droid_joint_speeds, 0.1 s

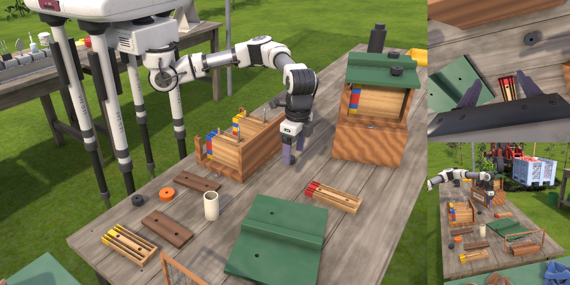R joints -46 101 87 92 79 92 132, 781 -13 118, -1 -1 -100, -2 100 -1, 76. Torso joints 571. Base. Camera 1127 -766 672, -55 64 -53, 77 63 -5

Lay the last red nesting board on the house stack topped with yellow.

[0.44, -0.18, 0.22, -0.93, 0.17, -0.09, 0.48, 0.31, 0.000, 0.000, 0.000, 0.00]
